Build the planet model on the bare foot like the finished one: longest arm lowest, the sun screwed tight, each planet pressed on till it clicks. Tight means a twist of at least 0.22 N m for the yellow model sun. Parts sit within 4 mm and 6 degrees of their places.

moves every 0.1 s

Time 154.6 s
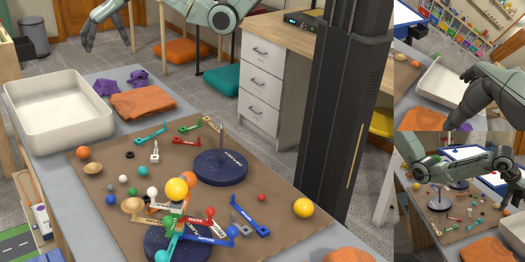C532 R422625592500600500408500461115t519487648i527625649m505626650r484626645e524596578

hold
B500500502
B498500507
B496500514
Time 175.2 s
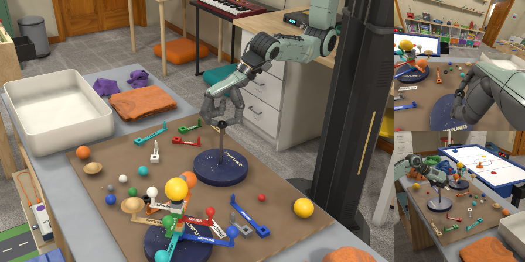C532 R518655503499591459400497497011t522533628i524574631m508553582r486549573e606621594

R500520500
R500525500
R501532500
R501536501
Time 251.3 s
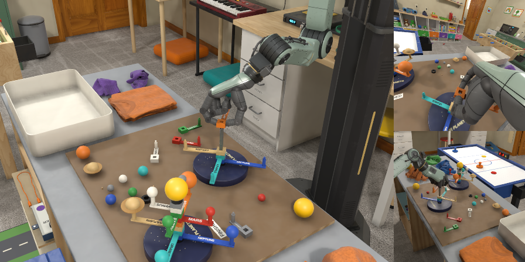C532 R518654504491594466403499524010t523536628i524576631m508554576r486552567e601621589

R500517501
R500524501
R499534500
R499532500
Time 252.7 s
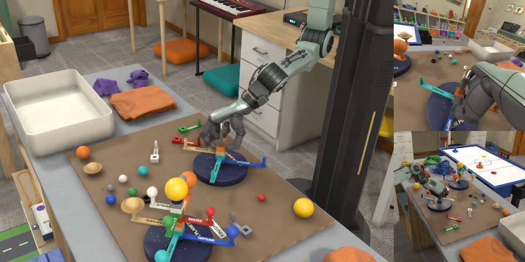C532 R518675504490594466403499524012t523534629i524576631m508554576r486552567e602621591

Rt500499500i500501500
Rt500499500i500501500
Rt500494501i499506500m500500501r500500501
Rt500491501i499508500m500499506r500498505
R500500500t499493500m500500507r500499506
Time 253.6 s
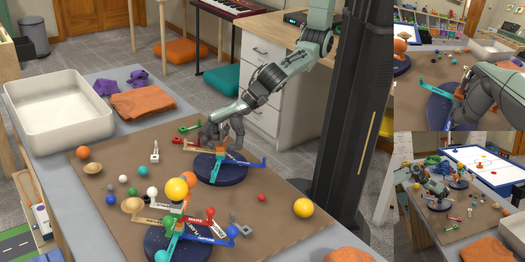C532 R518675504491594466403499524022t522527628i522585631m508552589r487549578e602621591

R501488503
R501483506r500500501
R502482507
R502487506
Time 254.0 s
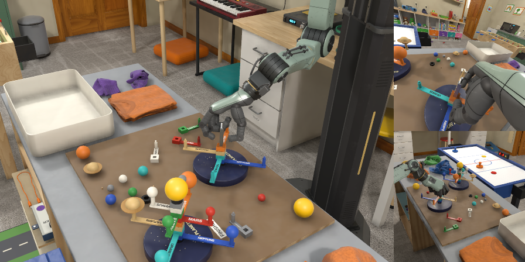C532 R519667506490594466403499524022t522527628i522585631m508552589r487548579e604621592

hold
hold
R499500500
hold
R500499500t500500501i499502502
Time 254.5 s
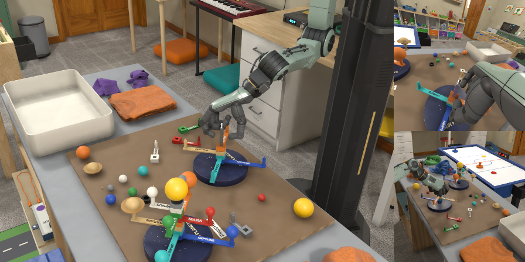C532 R519667507491594466403499524022t522527628i522585631m508552589r487549579e604621593

Rt501494510i498509511
Rt501480519i497524518
Rt501467517i498531514
Rt500469508i500523506
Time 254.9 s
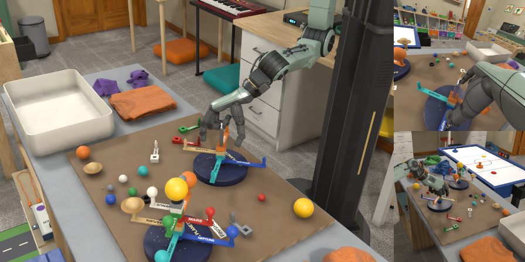C532 R519667507491594466403499524056t523506648i519611649m508552589r487549579e604621593

Rt497482500i501512500
Rt496492499i500506499
Ri500503499
hold
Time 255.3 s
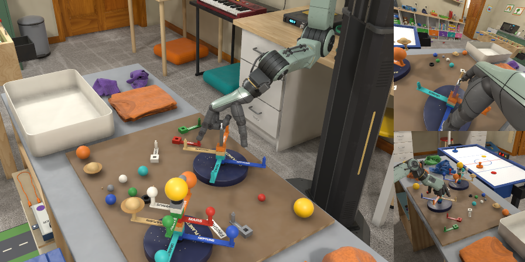C532 R519667507491594466403499524081t519487647i520623649m508552589r487549579e604621593

Rt500499500
hold
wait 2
R499494502500495500500t500508501i500497501
R498488505500490500500t500511501i500493501
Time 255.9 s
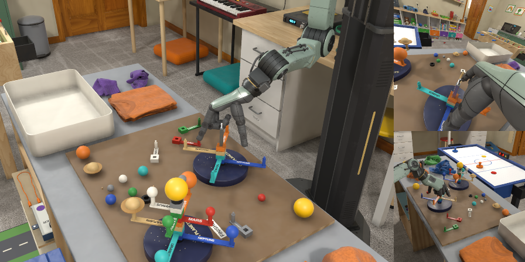C532 R519666507491594466403499523081t520487647i520623649m508552589r487549579e604621593

R495487512500487499500t500512501i500491501
R492487519500484500500t500511500i500490500
R490489523499482500500t500511500i500491499
R489492524499483500500t500511500i500490500
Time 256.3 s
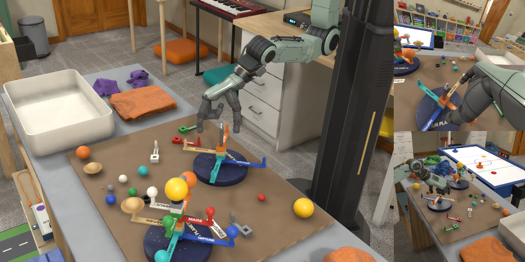C532 R516660514501593464400500497056t520505649i520608650m508552589r487549579e609621596

R488494524500483500500t500511500i500490500
R488496524500483500500t500511500i500490500
R487498524500483500500t500510500i500490500
R485501524500483500500t500510500i500490500
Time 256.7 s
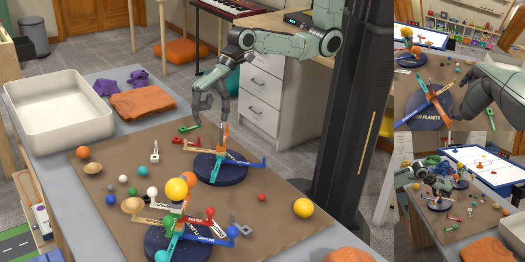C532 R510658525510593465404500471036t520518649i520596650m508552589r487549579e609621593

R482503523500481500500t500509500i500489500
R479506521500479500500t500501500i500496500
R475511519500478500500
R473515516501477500500t500501500i500498500
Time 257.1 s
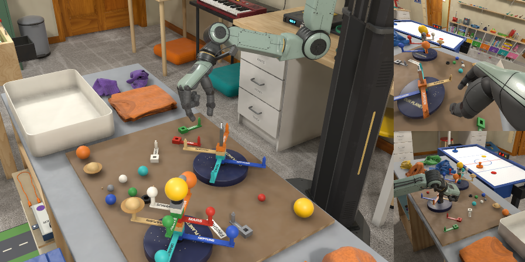C532 R502661535521593469418499443027t520523649i520588650m508552589r487549579e596621589

R472517513501478500500t500501500
R472518511500480500500t500508499i501491499m500500498r500500499
R474517508500481500500t500502500i500499500m500500501r500500501
R477516506501483500500t500502500i500498500m500500501r500500501
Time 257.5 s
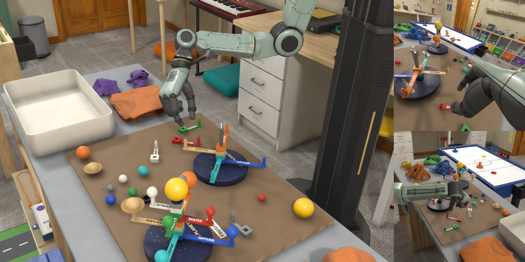C532 R490669540530593477440499420020t520528648i520582650m508552588r487549579e572617587

R478516506501484500500i499503500
R480515505500486500500
R483513504500488500500
R484513503501489500500
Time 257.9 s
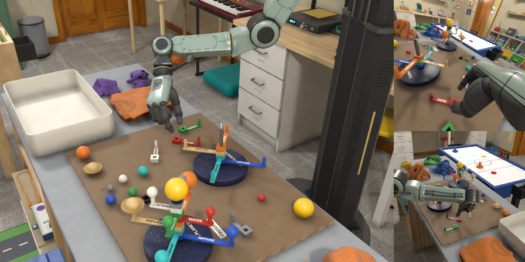C532 R482675542534593484458500409021t520528649i520584650m508552590r487549580e553609587

R485512502501490501500
R487510502500491501500
R492506502500494500500
R496502501
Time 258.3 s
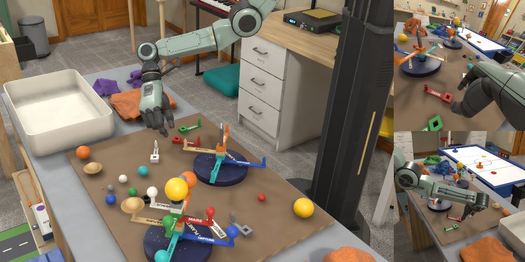C532 R475680544537592489473500404022t520528649i520585650m508552590r487549580e539599586

hold
hold
R506503498
R511508497
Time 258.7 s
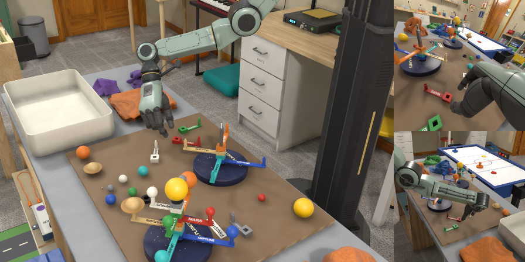C532 R476681543536593490473500404022t520528649i520585650m508552590r487549580e539600585

R515512496
R514513496
R511512497
R505510499
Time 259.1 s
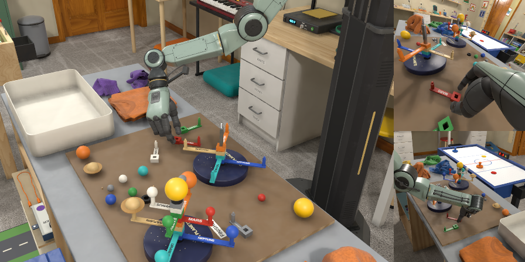C532 R482686542536593490473500404022t520528649i520585650m508552590r487549580e544604585

R502506500
hold
R500500500
hold
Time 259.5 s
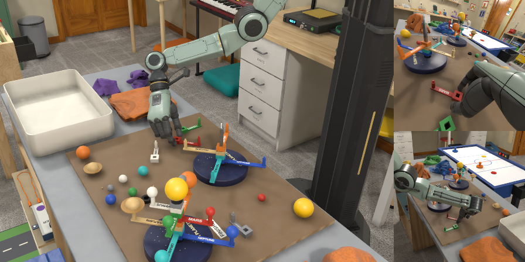C532 R482688542536593490473500404022t520528649i520585650m508552590r487549580e544604585

Rt500502500i500499500
Rt500505500i501496500
Rt500508500i501492500
Rt500510500i501490500
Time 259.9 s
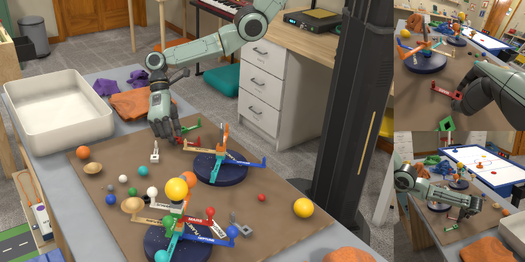C532 R482688542536593490473500404012t520534649i521579650m508552590r487549580e544603585

Rt500503499i500497499r500500499
Rt500509497i501491497m500500497r500500497
Rt501517495i502483495m500499496r500500496
Rt502521494i503480494r500500496
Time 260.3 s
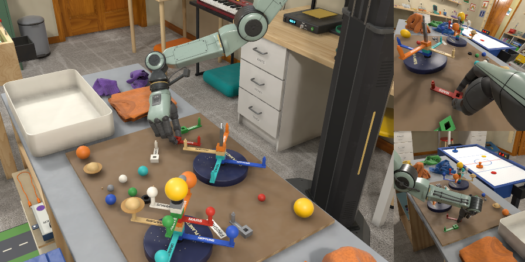C532 R482688542536593490473500404008t519537648i521576649m508552587r487549577e544604585

R500499500m500500496r500500497
R500493500t502521493i503480493m500500496r500500497
R500487500m500500496r500500497
R500485500m500500496r500501497
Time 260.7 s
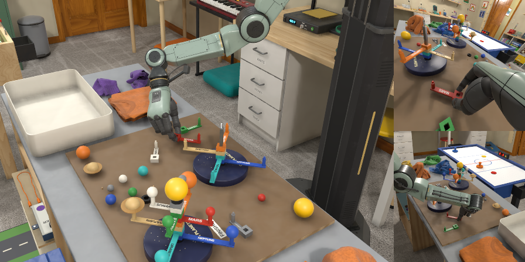C532 R482684542536593490473500404007t519537648i521576649m508552582r487549573e546605585

R500485500m500500496r500501497
R500491500
Rm500501497r500501497
R500500500
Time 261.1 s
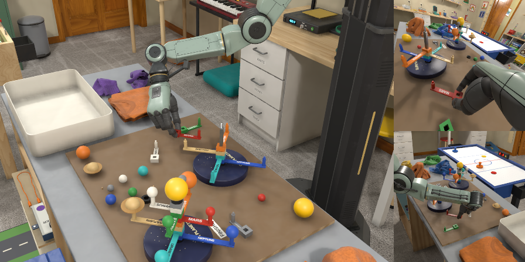C532 R482681542536593490473500404008t519537648i521576649m509552578r487550570e548606585

hold
R500498500m500501499r500501499
R501491499
R504482496500499500500
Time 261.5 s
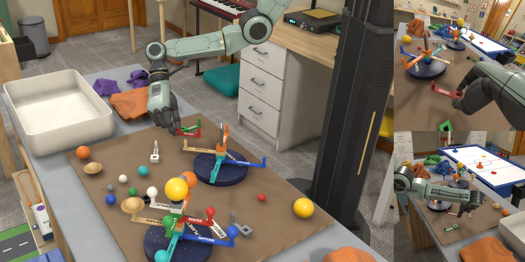C532 R482679542536593490473500404008t519537648i521576649m509554576r487551568e548606585

R510472489
R516466483
R521463477500500499500
R525461473
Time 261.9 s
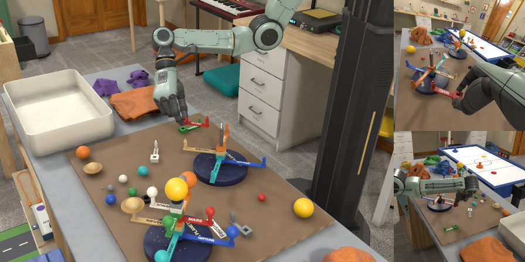C532 R490662533536593490473500404008t519537648i521576649m509554576r487551568e557611583

R527461470
R529463469
R530466467500499498500
R532471465
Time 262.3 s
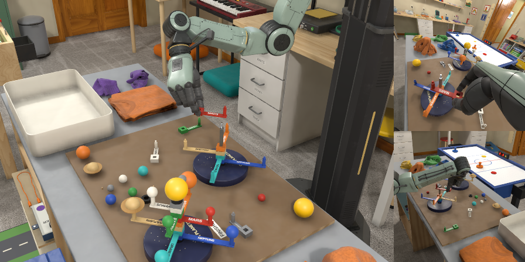C532 R503646519536593491474501404008t519537648i521576649m509554576r487551568e565614580

R533481464
R533491465
R526498471
R518503481
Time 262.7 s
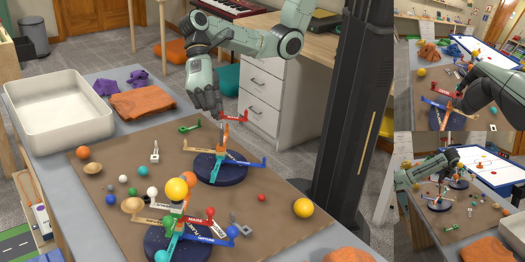C532 R516643505537593491474501403008t519537648i521576649m509554576r487551568e572616576

R509503490499500499500t503521494
hold
hold
hold
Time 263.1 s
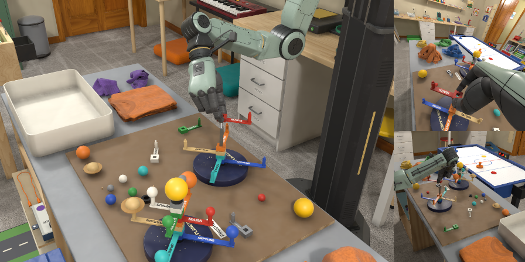C532 R518643504538592491474501403008t520537648i521576649m509554576r487551568e573616576

R500506501500500499500
R501513501500499499500
R501515500
R500515500
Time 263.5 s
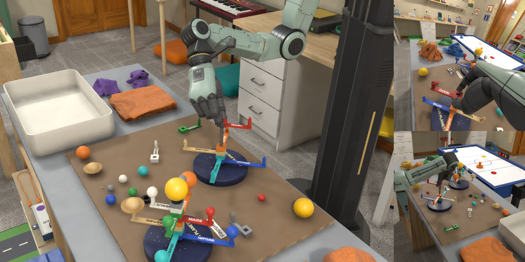C532 R518649504539592491475501403008t520537648i521576649m509554576r487551568e574617576

R500519500
R500523500
R500528500
R500531500
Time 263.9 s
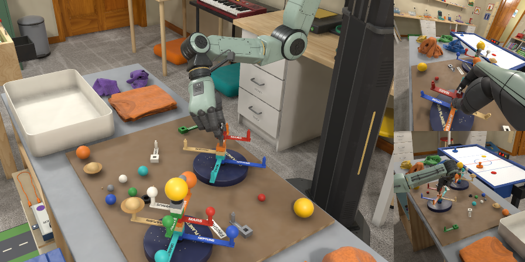C532 R518660504539592491475501403008t520537648i521576649m509554576r487551568e575617577

R500524501
R500515501
R500507500
hold
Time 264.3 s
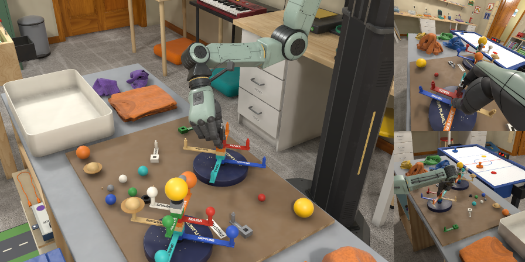C532 R518666504539592491475501403008t520537648i521576649m509554576r487551568e576617577

hold
Rt502516495i502484495
Rt501505499i501495499
Rt500499500i500501500
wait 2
Rt500499500i500501500
Rt500497500i499502500
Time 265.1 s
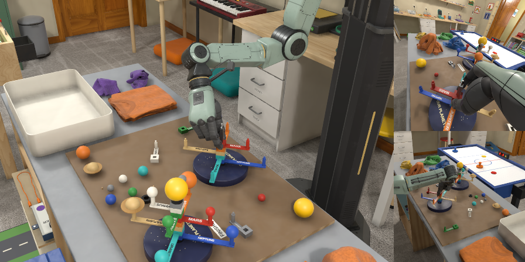C532 R518666504538592491475501403012t520535649i521579650m509554576r487551568e576617577

Rt500492500i499507500m500499504r500499503
Rm500499508r500498507
Ri500503500m500498509r500497508
R500498500t500499500m499500507r500499507
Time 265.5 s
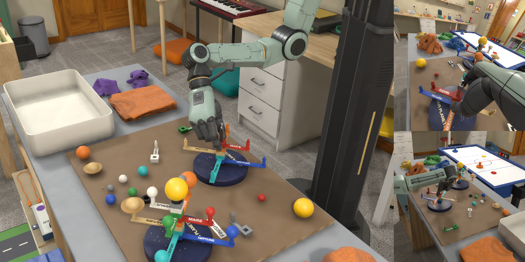C532 R518666504539592491475501403022t519528649i520585650m509552584r487549574e576617577

R497490501m499500503r500499505
R492483503500499500500m500500503r500500503
R479482509500495501500m500500503
R466485516501490501500r500500501
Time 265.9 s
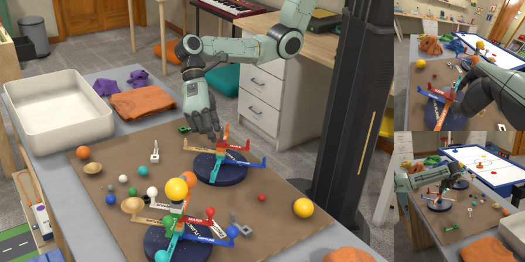C532 R511659507538592493480501402021t519528649i520585650m508552589r487548579e571616576

R457492522501485502500m500501501
R454498526500482503500
R459503533500480504500
R465507540500479504500
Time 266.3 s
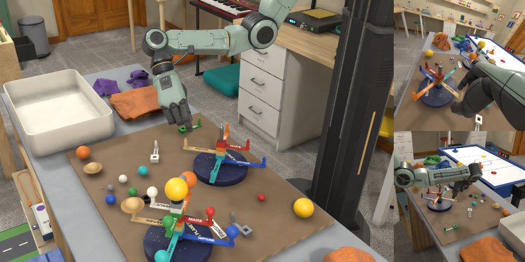C532 R492660521534594503509501400022t519528649i520585650m508552589r487548580e550606573

R472511546499478504500
R479514550499477505500
R485517551499478504500
R490517550499480504500
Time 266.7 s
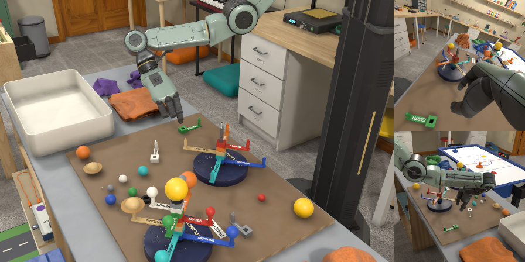C532 R483666543526596511541499409022t519528649i520585650m508552589r487548580e534595577

R494515540500484503500
R497511528500489502500
R498506515501494502500
R500503505501498501500
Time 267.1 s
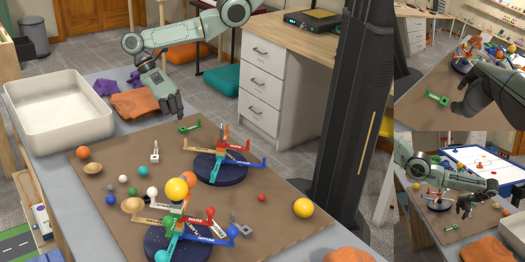C532 R481670554522597514554500416022t519528649i520585650m508552589r487548580e529590580

R500500500
hold
hold
R500504500e500505499
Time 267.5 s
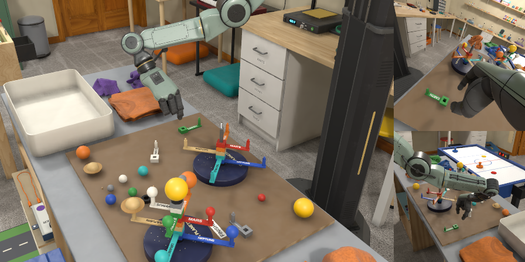C532 R481670554522597514554500416022t519528649i520585650m508552589r487548580e529590580

R500511500e500512500
R500518499e500518500
R500520499e500521500
R500518500e501520500
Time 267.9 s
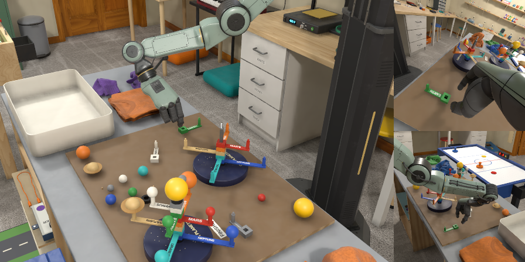C532 R481678554522597514554500416022t519528649i520585650m508552589r487548580e529597580

R500511500e501513500
Re500505500
hold
hold
hold
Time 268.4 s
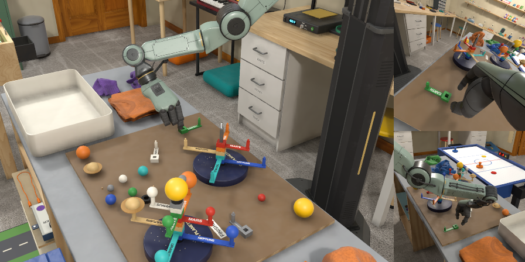C532 R481680554522597514554500416022t519528649i520585650m508552589r487548580e529601580

R505504503
R509508506
R512512508
R512513508
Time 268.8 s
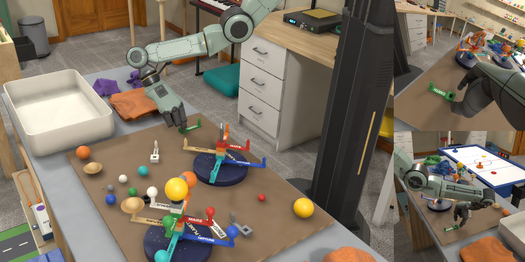C532 R484683556522597514554500416022t519528649i520585650m508552589r487548580e533604581

R509513506
R504510503
R502506501
hold
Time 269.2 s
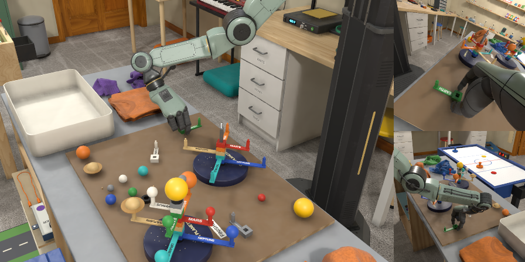C532 R487688558522597514554500416022t519528649i520585650m508552589r487548580e535606582

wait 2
Rt500503500i500498500
Rt500507500i500494500
Rt500509500i501491500
Rt500503500i500495500
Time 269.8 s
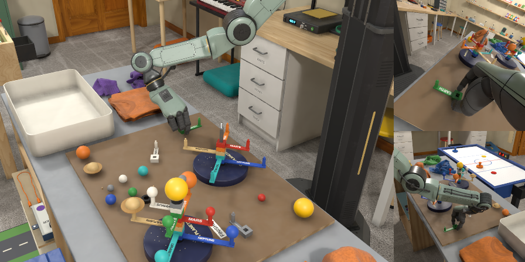C532 R487688558522597514554500416013t519534649i521579650m508552589r487548580e535606582

Rt500505499i500495499m500500499r500500499
Rt501513496i502488496m500500496r500500497
Rt502521493i503480493r500500496
Rt502521494m500500496r500500496
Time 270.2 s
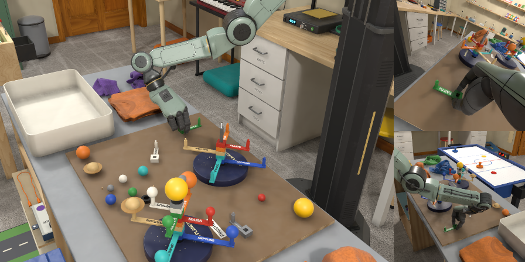C532 R487688558522597514554500416008t520537648i521576649m508553586r487548576e535606582

R500497500t502520494i503480494m500500496r500500497
R500490500m500500496r500500497
R500486500m500500496r500501497
R500484500
